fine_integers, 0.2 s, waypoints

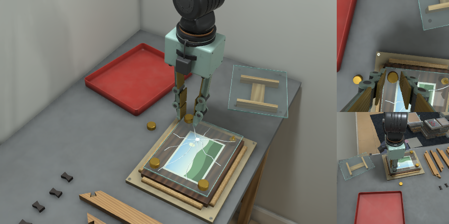R 785 -221 76, 0 0 -100, -100 3 0, 34. Camera 456 507 808, 35 -65 -68, -87 -49 2
78524,-22142,7601,-21918,22499,-40,3430

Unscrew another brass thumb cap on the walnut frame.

78551,-22091,7587,-13332,28443,-43,3434
